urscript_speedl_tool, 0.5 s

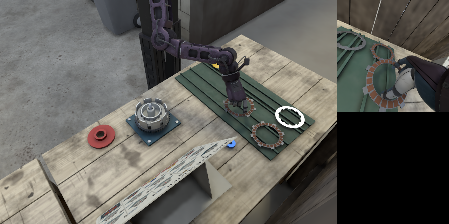R 242 719 600, 14 99 4, 23 1 -97, 41, tips 13 4 105, 18 80 105, 5 34 54, -8 32 50, -18 32 46. Base. Camera 792, -4 78 62, 100 5 0

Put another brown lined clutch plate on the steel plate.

speedl(in_tool([-0.183, -0.039, -0.133, 0.03, -0.01, -0.16]), a=5)
rq_move(57)
set_thumb([0.000, 0.000, 0.000])
set_index([0.000, 0.000, 0.000])
set_middle([0.000, 0.000, 0.000])
set_ring([0.000, 0.000, 0.000])
set_little([0.000, 0.000, 0.000])
set_base([0.000, 0.000, 0.000])
